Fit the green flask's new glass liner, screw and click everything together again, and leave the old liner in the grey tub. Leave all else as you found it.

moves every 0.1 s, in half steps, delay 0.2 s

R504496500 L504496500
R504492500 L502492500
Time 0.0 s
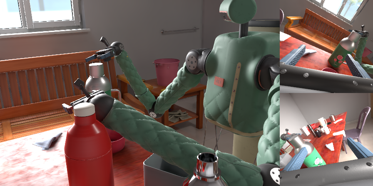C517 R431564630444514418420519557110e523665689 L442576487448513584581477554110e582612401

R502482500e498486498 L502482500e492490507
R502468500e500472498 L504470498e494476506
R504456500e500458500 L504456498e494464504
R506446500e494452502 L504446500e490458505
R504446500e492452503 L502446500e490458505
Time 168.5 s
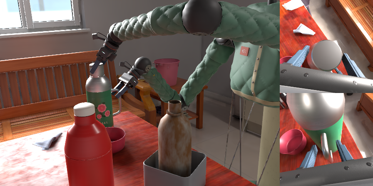C517 R463603578430562464454500589053e563647673 L444568570443581514523500597090e549504461

R524476510 L510468498
R538458524 L519444495
R543442537 L534426492
R531430552 L550420488
R507428561 L565428484e527460472
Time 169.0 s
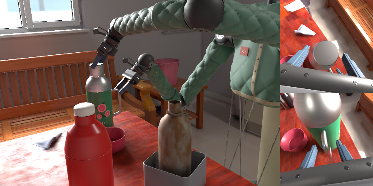C517 R468597581430562464454500589053e564646675 L446560569443581514523500597090e551501460

R489438558 L565448484
R486452544e477478514 L551464487
R491470527 L532480492500500500500
R496486509 L512492496
hold
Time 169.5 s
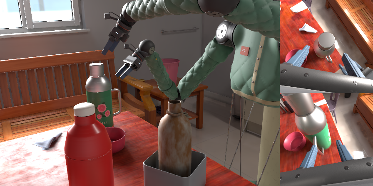C517 R469582595430562464454500589053e559639683 L461545566442580514523500597090e558491451

hold
hold
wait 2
R504498500 L505496498
hold
R504496500
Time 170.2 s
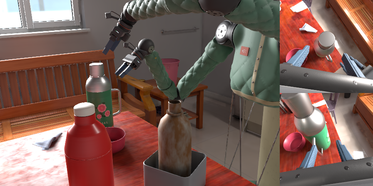C517 R468581596430562464454500589053e558639684 L461545566442581514523500597090e559490451

hold
hold
hold
hold
hold
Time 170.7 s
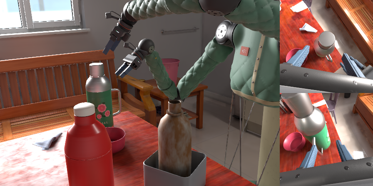C517 R469581596430562464454500589053e558639684 L461545566442581514523500597090e559490450

hold
hold
hold
hold
hold
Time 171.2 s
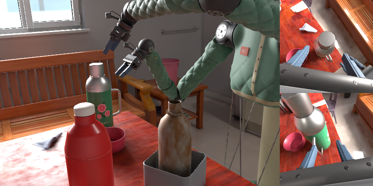C517 R469581596430562464454500589053e558639684 L461545566442581514523500597090e559490451

done
